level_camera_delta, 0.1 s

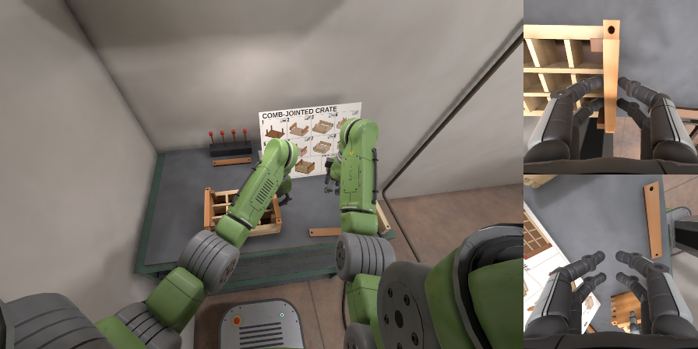R 254 637 409, -1 100 0, -23 0 -97, 14, tips 19 -15 146, 18 15 146, -18 16 147, -18 -15 146. L 47 676 374, -1 100 1, 99 1 13, 19, tips 18 17 146, 18 -18 147, -18 -17 146, -18 17 146. Base. Head -6 54. Camera 791, 0 81 59, 100 0 0

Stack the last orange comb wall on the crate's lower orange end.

R500500500500500500499t500500500i500500500m500500500r500500500 L500500500500500500505t500503500i500498500m500497500r500503500 B500500500 E500500
